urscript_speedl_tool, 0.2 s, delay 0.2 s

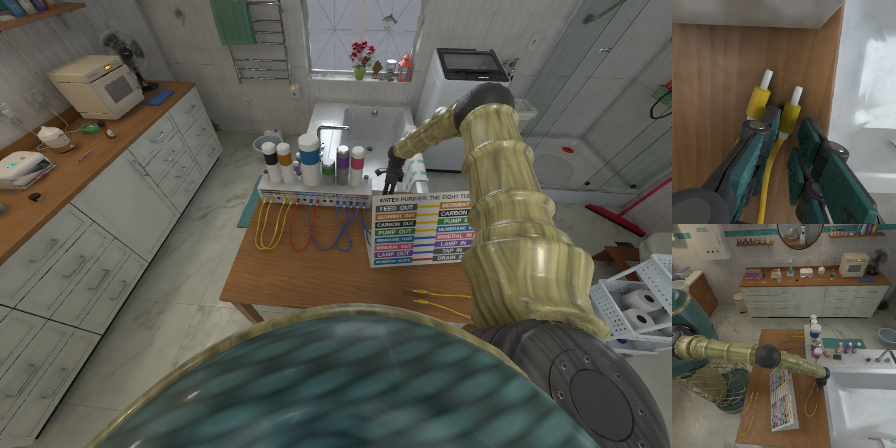R 264 831 851, -1 100 0, 33 0 94, 20. Base. Head -18 52. Camera 1661, 0 79 61, 100 0 0

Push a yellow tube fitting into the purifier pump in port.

speedl(in_tool([0.002, 0.000, 0.006, 0.00, 0.00, 0.00]), a=5)
rq_move(210)
set_base([0.000, 0.000, 0.00])
set_head([0.00, 0.00])
